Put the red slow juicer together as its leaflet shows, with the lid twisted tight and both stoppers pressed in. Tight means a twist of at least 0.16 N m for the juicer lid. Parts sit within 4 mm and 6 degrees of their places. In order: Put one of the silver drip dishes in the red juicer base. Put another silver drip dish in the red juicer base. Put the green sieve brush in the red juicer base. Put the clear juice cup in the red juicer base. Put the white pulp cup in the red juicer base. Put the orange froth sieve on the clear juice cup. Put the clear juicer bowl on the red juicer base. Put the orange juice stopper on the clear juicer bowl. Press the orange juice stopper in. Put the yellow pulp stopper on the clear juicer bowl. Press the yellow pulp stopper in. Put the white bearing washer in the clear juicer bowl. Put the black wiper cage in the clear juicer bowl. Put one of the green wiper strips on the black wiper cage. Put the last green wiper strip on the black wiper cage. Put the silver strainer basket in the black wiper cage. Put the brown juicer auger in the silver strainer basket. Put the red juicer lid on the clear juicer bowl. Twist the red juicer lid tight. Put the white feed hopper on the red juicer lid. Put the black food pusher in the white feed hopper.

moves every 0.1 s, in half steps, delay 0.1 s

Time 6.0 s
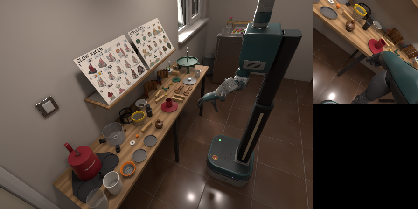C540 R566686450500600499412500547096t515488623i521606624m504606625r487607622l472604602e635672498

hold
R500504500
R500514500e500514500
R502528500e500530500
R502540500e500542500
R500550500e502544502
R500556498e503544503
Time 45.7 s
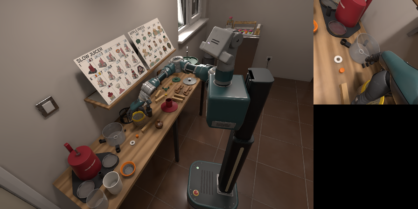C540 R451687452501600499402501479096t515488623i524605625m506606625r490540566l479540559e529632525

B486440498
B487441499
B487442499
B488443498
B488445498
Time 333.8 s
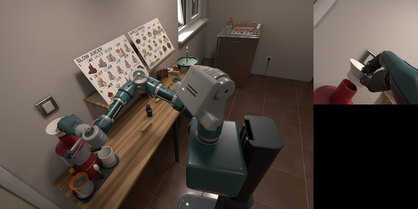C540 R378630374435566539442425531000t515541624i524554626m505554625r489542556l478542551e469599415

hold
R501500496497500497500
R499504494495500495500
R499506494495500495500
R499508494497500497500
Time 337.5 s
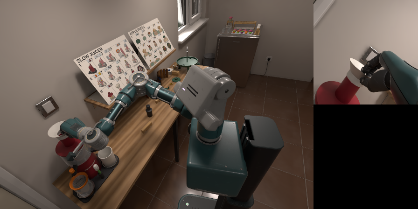C540 R378636373436567536442426534000t515541624i525553626m505554625r489542556l478542551e468604416

hold
hold
R503498497
hold
hold
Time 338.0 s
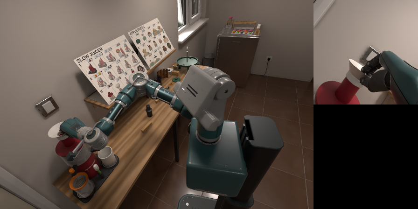C540 R378635373436567537442426534000t515541624i525553626m505554625r489542556l478542551e468604416

R500496498
R500492498
R503488497
R503488497
R503490497
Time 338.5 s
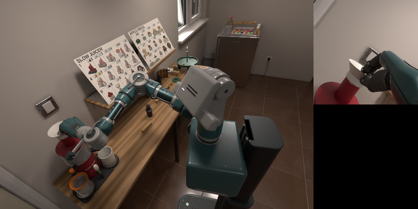C540 R378634373436567537442426534000t515541624i525553626m505554625r489542556l478542551e468603416

hold
hold
hold
R501502496502500500500
R501504494
R501508494502500500500
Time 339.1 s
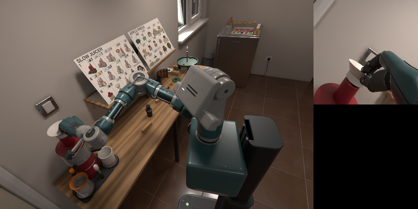C540 R378633373436567537442426533000t515541624i525553626m505554625r489542556l478542551e468603416

R501508496
R500510498
R502508498
R503510497t504522491i495485494
R503510497
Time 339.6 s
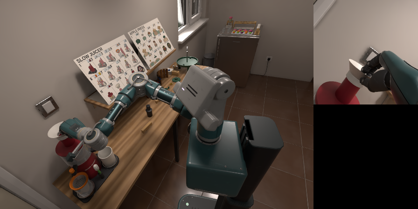C540 R378635373435567537442425533000t515541624i525553626m505554625r489542556l478542551e467604416

R500514498
R500498498
R500488498
hold
R502498498
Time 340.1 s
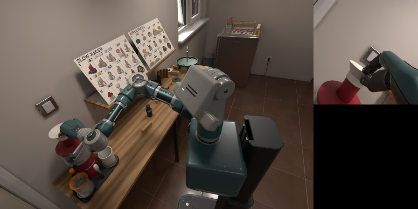C540 R378636373435567537442426533000t515541624i522553626m505554625r489542556l478542551e467605416

hold
hold
R502494498
R500488498
R500486498t504522490i498485493
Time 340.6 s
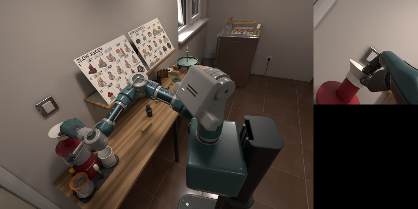C540 R378635373435567537442425533000t515541624i522553626m505554625r489542556l478542551e468604416

R501486496
R503490497
hold
hold
hold
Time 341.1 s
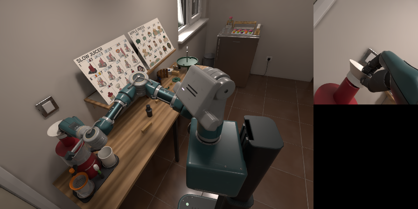C540 R378633373435567537442425533000t514541624i523553626m505554625r489542556l478542551e468604416

R501500496502500500500
R502502492
R502506492504500501500t503522491
R501508494
R501510496
R501510496
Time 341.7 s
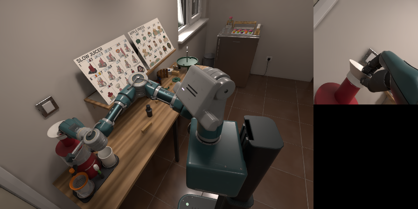C540 R378634372435566539442425532000t514541624i522553626m505554625r489542556l478542551e467604416

R503510497
R503510497
R502510498
R500510498
R500508498
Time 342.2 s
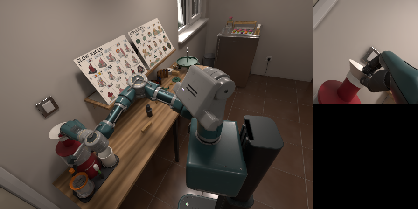C540 R378637372435566538442425532000t514541624i522553626m505554625r489542556l478542551e467606416

R503510497e498500498
R502508498
hold
hold
R500502498t502516494i498489496m501491496
Rt501506499i500496499m500497499
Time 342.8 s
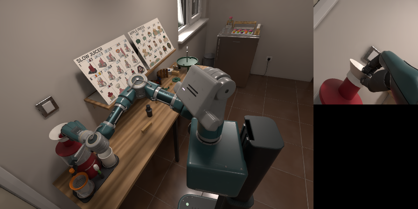C540 R378638372435566538443424531000t514541624i523553626m505554625r489542556l478542551e466606415

R503502497t500499500i500501500m499500500
Rt500499500m499501500
Rt500498499i499501499m500502499
Rt500498499i499502499m500502499
R503498497t500494500i500507500m500506500r500499501l500499501
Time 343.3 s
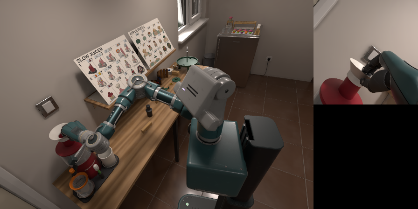C540 R378639372435566539442425532002t514539624i522556626m505556625r489542556l478542551e466606415

Rt500491500i500510499m500509500r501497503l500500503
Rt501492501i501507500m501507501r500499506l501498505
Ri501503500m501502500r500499505l501499503
R503496497m501500500l501498504
R512486490r500500502
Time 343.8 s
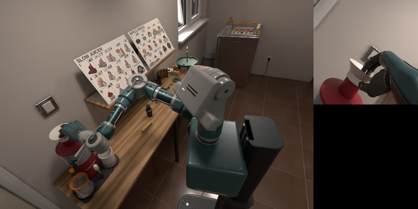C540 R378639372435566539442425532021t515529625i523565625m505565625r490540562l478540556e466606415

R525474487498500500500r500500502l501499503
R538460496495498493500r500500502l500500502
R546462516493498486500t500498500i500502500m500502500r500500502
R559494548493496484500t500497500i500503500m500503500e549486564
R570536571495496487500t500498500i500501500r500500501e562506581
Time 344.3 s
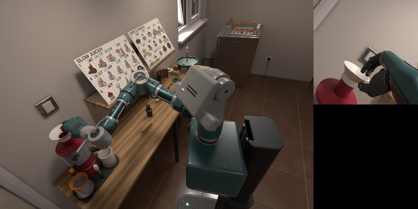C540 R386632373439571535438429534023t515528625i523566625m506565625r490540565l478539559e473602423

R576564583495496487500t500496500i500504500m500504500e570524589
R574572580494496488500t500498500i500502500m500502500e573534584
R573574578494496488500t500494500i500506500m500505500e579540579
R570576579496496489500t500499500i500501500m500501500e588538575
R570572581497496487500t500494500i500506500m500506500
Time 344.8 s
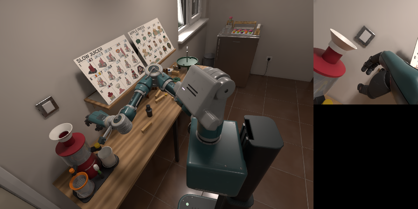C540 R405648394445578529429438534034t515523625i523571626m506571625r490540566l478539559e492609444

R570572583495496487500t500499500i500501500m500501500
R569568587495496487500t500495500i500505500m500505500e618540557
R567564593494496488500e629534547
R566552599494498488500
R565542605495498487500
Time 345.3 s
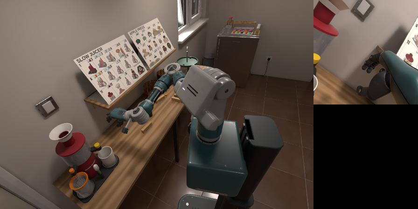C540 R422666417453585524422448534044t514518625i523577626m506576625r490540566l478539559e523619458

R563534610495496487500
R561530612492496488500
R561528612492498488500
R559526614494498488500
R559528614495496487500
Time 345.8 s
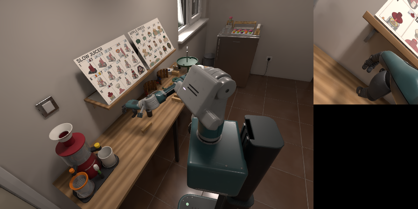C540 R438675445463591518416459534045t514517625i523577626m506577625r490540566l478539559e556628458

R561528614495496487500
R561526614495496487500
R559526612494498488500e543510483
R554530606494498488500e527506490
R550534595494496488500e513500495
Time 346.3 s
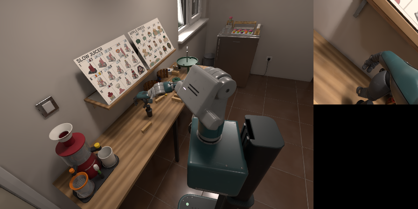C540 R453683475472595512411470534045t514517625i523577626m506577625r490540566l478539559e570631453

R539538572496496489500e500496500
R526538547498498491500
R512536521499498494500
R505532507499498494500
R502518498
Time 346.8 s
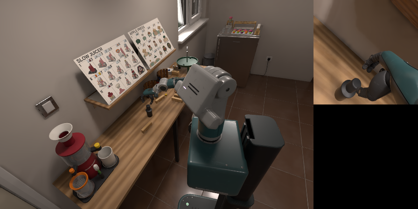C540 R460692489479598508408478532045t514517625i523577626m506577625r490540566l478539559e569630454

hold
hold
R501498496
hold
hold
R499498496
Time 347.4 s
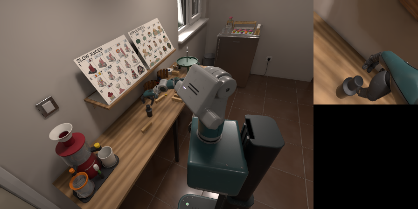C540 R460694489481598508408479532045t514517625i523577626m506577625r490540566l478539559e568630454

hold
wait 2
R501512496500502500500
R501528496
R501534496498502500500
R501528496
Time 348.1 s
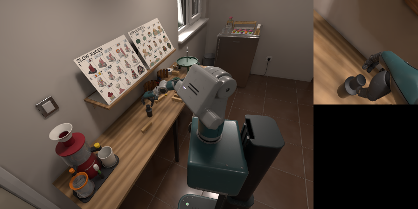C540 R460699489481598508408480533045t514517625i523577626m506577625r490540566l478539559e567629455

R501520496
R501514496
R501508496
hold
hold
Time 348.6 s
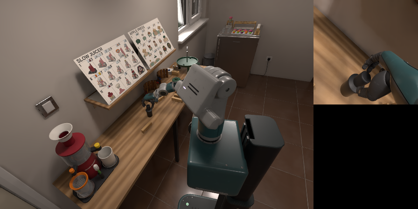C540 R460702489481598507408480534045t514517625i523577626m506577625r490540566l478539559e565629455

hold
Rt501508500i500495500m500495500
hold
Rt500507500i500495500m500495500
Rt500506500i500494500m500495500
Rt500505500i500494500m500495500
Rt500503500i500494500m500495500
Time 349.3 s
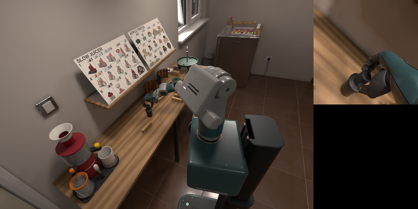C540 R460702489481598507408480534029t515526625i523570626m506570625r490540566l478539559e565629455

Rt500505498i500498499m500499499
Rt501513496i500496498m500497498r500501498l501500498
Rt502520494i499494498m500494497r500500497
Ri499492498m500492498r500500497l501500497
Ri499491498r500500497
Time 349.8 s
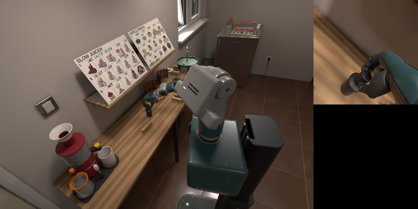C540 R460702489481598507408480534026t515528624i524569625m506569625r490540564l479539558e565629455

Rt501516495r500500497l501500497
Rm500492497r500500497
Rr500500497l500500498
Rr500501497l500500498
R501492496
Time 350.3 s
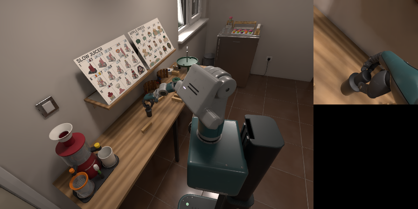C540 R460702489481598507408480534025t515528624i524568625m506568625r490540559l479539554e565629455

R501482496r500501498l500501498
R501466494
R500454492
R493442476r499501499l500501499
R484434451502500500500
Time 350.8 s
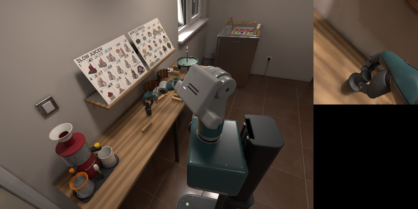C540 R460695489481598508408480534025t515528624i524568625m506568625r490541557l479540552e568629454

R473428426
R469428409t502517495r500502499l500501500e498506500
R465432398500498502500e493506503
R464434394
R464434394
